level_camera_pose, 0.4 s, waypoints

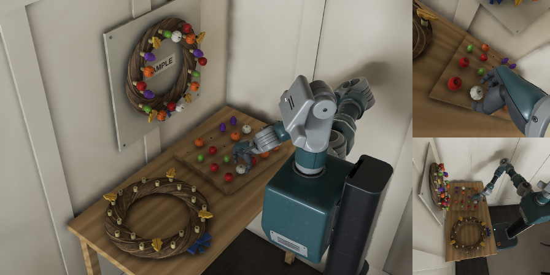R 137 1256 1404, -3 100 2, -58 -3 81, 33, tips 15 14 124, 15 79 125, 6 44 74, -10 40 66, -21 39 60. Base. Camera 1317, 0 62 78, 100 0 0
R534814601497600502442497581033t500500500i500500500m500500500r500500500l500500500 B500500500

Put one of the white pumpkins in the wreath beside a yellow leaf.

R534816601497600502442497581033i500501500
